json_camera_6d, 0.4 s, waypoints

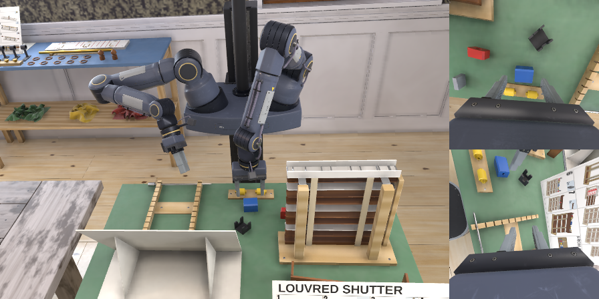R -141 68 1377, 34 94 3, -18 9 -98, 34. L 88 147 1367, 7 81 59, -100 5 5, 72. Base. Camera 1019, -7 -80 -59
{"right": {"position": [-0.141, 0.068, 1.377], "rotation": [0.923, -0.328, -0.199, -0.178, 0.093, -0.980], "gripper": 0.034}, "left": {"position": [0.088, 0.147, 1.367], "rotation": [-0.010, 0.591, -0.807, -0.997, 0.051, 0.050], "gripper": 0.072}, "base": [0.000, 0.000, 0.000]}

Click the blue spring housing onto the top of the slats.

{"right": {"position": [-0.261, 0.082, 1.472], "rotation": [0.872, -0.379, -0.309, -0.119, 0.450, -0.885], "gripper": 0.034}, "left": {"position": [0.089, 0.152, 1.383], "rotation": [-0.011, 0.591, -0.807, -0.998, 0.049, 0.050], "gripper": 0.072}, "base": [0.000, 0.000, 0.000]}
